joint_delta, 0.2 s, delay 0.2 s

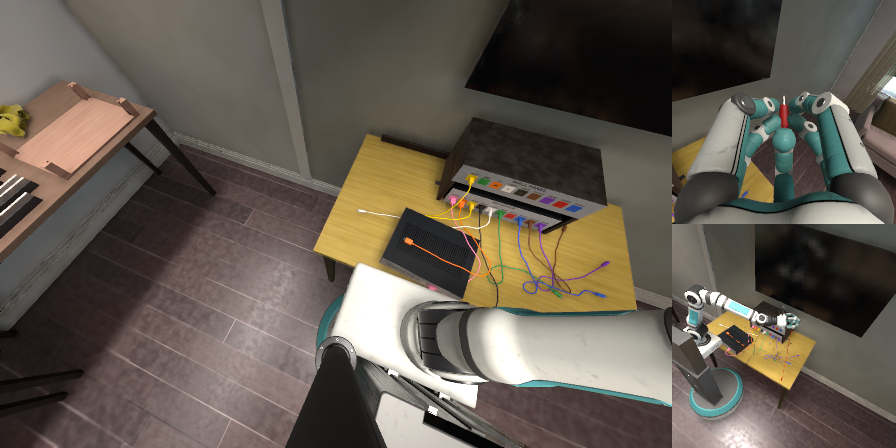R joints 71 9 98 116 22 10, 383 -657 1403, 63 -77 -13, -64 -42 -65, 20, tips 0 -22 147, 22 -7 146, 10 6 145, 12 -17 93, -9 -5 143. Torso joints 714. Base. Camera -3 207 1638, 39 16 -91, 37 -93 0

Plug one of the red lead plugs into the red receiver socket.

R499497504502499498486i500500500m487490490r500500501l513507490
